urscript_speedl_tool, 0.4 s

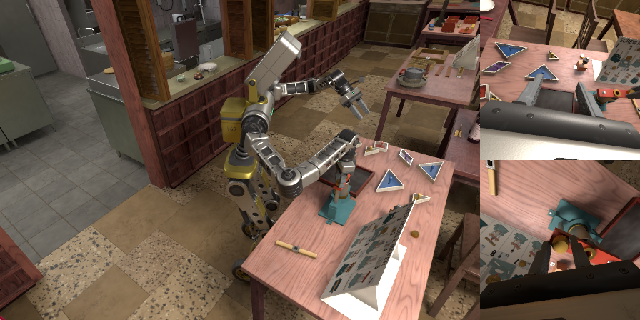R 365 790 876, 0 100 0, -4 0 100, 35. L 529 640 1160, 54 64 -55, -71 -1 -70, 60. Base. Camera 1009, -4 60 80, 100 6 0

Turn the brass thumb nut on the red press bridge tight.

speedl(in_tool([0.000, 0.001, 0.000, 0.00, 0.00, 0.02]), a=5) # right
rq_move(255) # right
speedl(in_tool([0.000, 0.000, 0.000, 0.00, 0.00, 0.00]), a=5) # left
rq_move(116) # left
set_base([0.000, 0.000, 0.000])
